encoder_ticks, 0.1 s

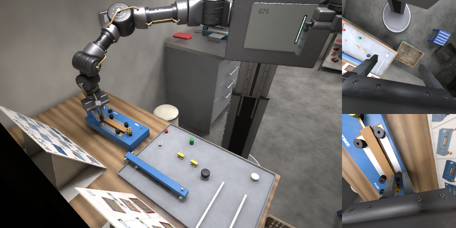R joints 91 71 -128 63 -56 16 -154, 407 -705 107, 0 0 -100, 88 -48 0, 20. L joints 137 20 -88 139 -64 41 -140, 295 112 466, 0 0 -100, 0 100 0, 110. Torso joints 887. Camera 991 -151 714, -73 -24 -64, -30 95 -2
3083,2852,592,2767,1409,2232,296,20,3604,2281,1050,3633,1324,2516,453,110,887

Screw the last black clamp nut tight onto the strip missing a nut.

3067,2850,593,2765,1426,2230,300,0,3604,2280,1050,3633,1324,2516,455,110,887
